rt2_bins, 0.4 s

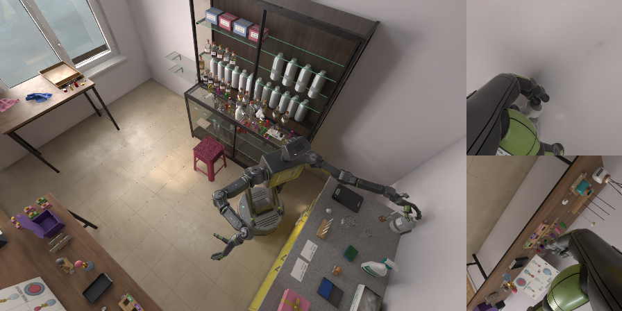R 361 -645 368, -57 -75 -33, 77 -33 -55, 96, tips 15 -12 123, 21 106 124, 4 106 125, -13 107 122, -28 104 102. L 685 642 326, 91 -14 -40, -16 -99 -1, 64, tips 15 -8 124, 24 -85 125, 6 -90 126, -10 -40 66, -21 -39 60. Base. Camera 617 -698 1688, -50 24 -83, 38 92 4

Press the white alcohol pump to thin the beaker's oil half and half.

0 128 128 128 128 128 128 0 128 128 128 128 128 128 128 128 128 128 128 128 128 128 128 128 128 113 128 128 128 89 128 128 128 128 128 128 129 130 128 128 128 128 128 128 128 128 128 128
